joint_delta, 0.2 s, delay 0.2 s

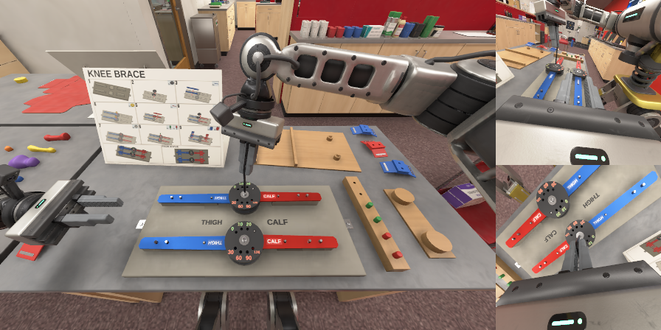R joints 93 18 -85 95 -71 91 -76, 369 4 151, -26 12 -96, 44 90 0, 4. L joints 82 96 -117 110 -3 76 -123, 269 260 143, 0 -100 0, -100 0 0, 23. Torso joints 335. Base. Head 0 47. Camera 120 0 428, 68 0 -73, 0 -100 0

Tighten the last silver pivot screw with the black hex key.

R500497499497498500498496
